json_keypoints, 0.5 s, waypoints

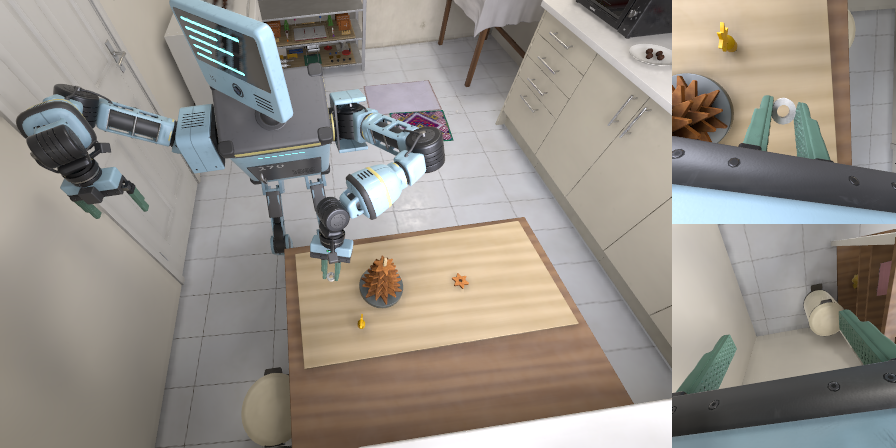R 392 -407 1152, 0 0 -100, 0 100 0, 110. L 560 100 928, 35 -13 -93, -34 -94 0, 24. Base. Camera 973 90 1769, -57 5 -82, 16 99 -5
{"right": {"points": [392.0, -407.0, 1271.9, 392.0, -471.9, 1151.8, 392.0, -341.9, 1151.9]}, "left": {"points": [517.9, 115.4, 1039.3, 552.4, 79.1, 928.1, 567.3, 120.1, 927.9]}, "base": [0.0, 0.0, 0.000]}

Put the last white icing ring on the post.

{"right": {"points": [391.8, -406.9, 1272.2, 391.9, -471.9, 1152.2, 391.9, -341.9, 1152.2]}, "left": {"points": [523.9, 259.4, 1111.8, 548.4, 215.9, 1000.6, 572.9, 251.7, 1000.4]}, "base": [0.1, 0.2, 0.000]}
